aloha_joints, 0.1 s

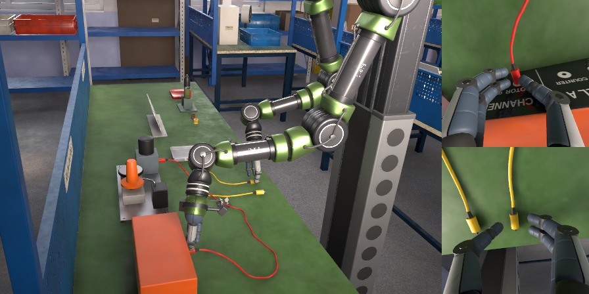R joints 4 -29 104 40 -81 82, 243 -162 833, -5 0 -100, -6 -100 1, 41, tips 0 -29 146, 12 28 147, -12 29 147. L joints -4 12 73 -39 -74 -95, 568 250 876, 7 -2 -100, 31 95 0, 14, tips 0 14 143, 12 -20 144, -12 -15 147. Torso joints 787. Base. Camera 750 1144 1571, -25 -88 -41, -97 26 4
[-0.073, 0.206, 1.268, -0.689, -1.284, -1.654, 0.11, 0.000, 0.014, 0.143, 0.012, -0.020, 0.144, -0.012, -0.015, 0.147, 0.067, -0.511, 1.814, 0.703, -1.410, 1.424, 0.33, 0.000, -0.029, 0.146, 0.012, 0.028, 0.147, -0.012, 0.029, 0.147, 0.787, 0.000, 0.000, 0.000]

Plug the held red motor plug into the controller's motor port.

[-0.059, 0.104, 1.512, -0.631, -1.398, -1.775, 0.41, 0.000, 0.039, 0.145, 0.012, -0.041, 0.146, -0.012, -0.038, 0.146, 0.074, -0.494, 1.754, 0.707, -1.380, 1.389, 0.25, 0.000, -0.023, 0.146, 0.012, 0.022, 0.147, -0.012, 0.023, 0.147, 0.787, 0.000, 0.000, 0.000]
